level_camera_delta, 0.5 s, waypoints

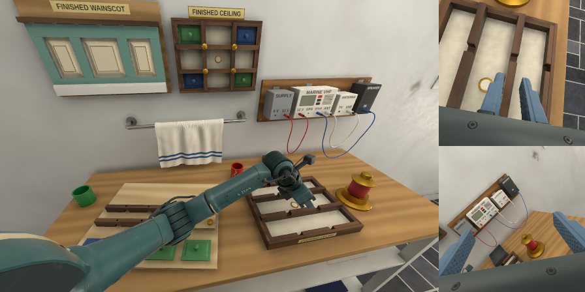R 520 92 51, 31 7 95, 86 40 -31, 110. L 284 411 359, 62 77 11, 18 0 -98, 23. Base. Head 21 30. Camera 500, 0 50 87, 100 0 0

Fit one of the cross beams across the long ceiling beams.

R500500500 L501500500500500500500 B507460534
